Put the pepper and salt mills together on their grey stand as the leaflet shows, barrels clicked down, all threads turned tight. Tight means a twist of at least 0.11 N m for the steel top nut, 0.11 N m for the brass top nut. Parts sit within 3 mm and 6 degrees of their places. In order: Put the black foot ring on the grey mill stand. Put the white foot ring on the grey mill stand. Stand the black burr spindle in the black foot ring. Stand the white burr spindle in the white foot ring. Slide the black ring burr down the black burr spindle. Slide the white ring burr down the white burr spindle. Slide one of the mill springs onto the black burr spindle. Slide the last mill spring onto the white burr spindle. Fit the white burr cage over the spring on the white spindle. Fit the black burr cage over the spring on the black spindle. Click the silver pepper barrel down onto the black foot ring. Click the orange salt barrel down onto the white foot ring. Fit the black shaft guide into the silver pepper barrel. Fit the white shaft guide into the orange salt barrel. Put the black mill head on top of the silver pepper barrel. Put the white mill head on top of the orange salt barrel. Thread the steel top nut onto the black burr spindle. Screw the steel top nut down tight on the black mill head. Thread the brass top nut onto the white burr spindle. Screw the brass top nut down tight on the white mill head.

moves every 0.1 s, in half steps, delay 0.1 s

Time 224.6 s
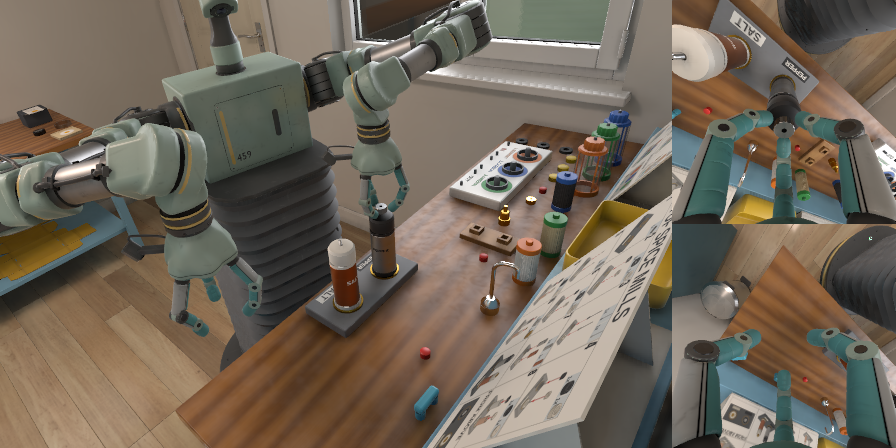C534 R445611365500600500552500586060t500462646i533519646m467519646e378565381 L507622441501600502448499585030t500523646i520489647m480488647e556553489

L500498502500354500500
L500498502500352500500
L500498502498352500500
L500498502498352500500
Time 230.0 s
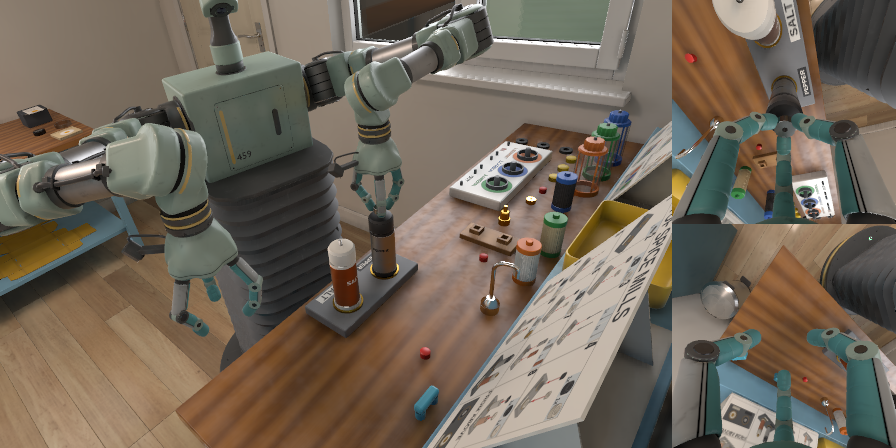C534 R445611365500600500552500586060t500462646i533519646m467519646e378565381 L507622440500600500418501557018t500518646i514491646m486491646e557555490

L500498504500650500500m511508493
L500498502500642500500
L498498504500602500500
L498498502500558500500
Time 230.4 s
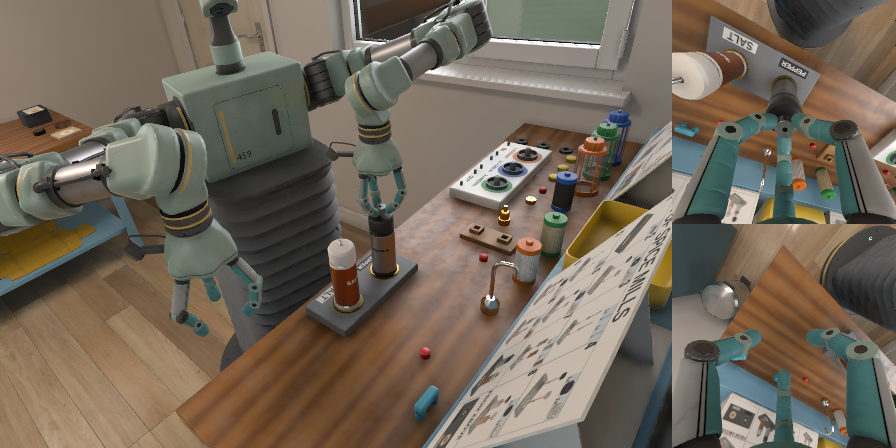C534 R445611365500600500552500586060t500462646i533519646m467519646e378565381 L507622440500600500485500599018t500518646i514492646m485492646e556552490

hold
L500498502
hold
hold
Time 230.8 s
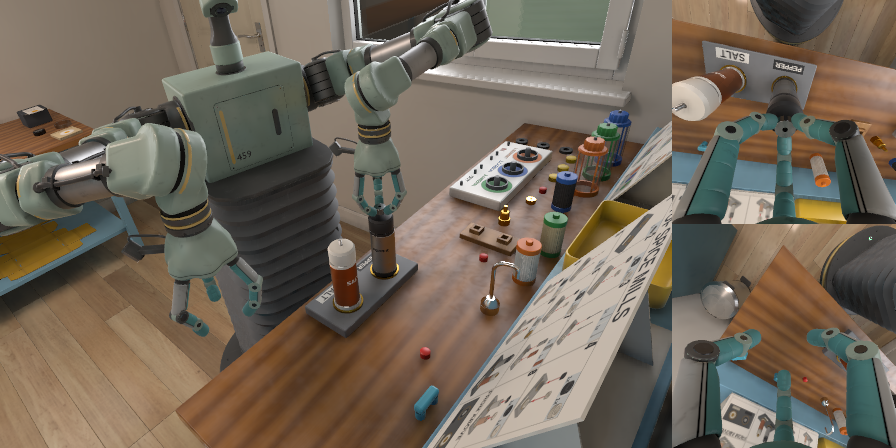C534 R445611365500600500552500586060t500462646i533519646m467519646e378565381 L507622440500600500502500600018t500518646i514492646m485492646e556551490

Lt500495498i495505497m506504498
Lt500499500i499500500m501500500
L500496504t500501500i501499500m499499500
Lt500503500i502499500m498499500
Lt500503499i503499499m497499499
L500498502t500502500
Li502499500
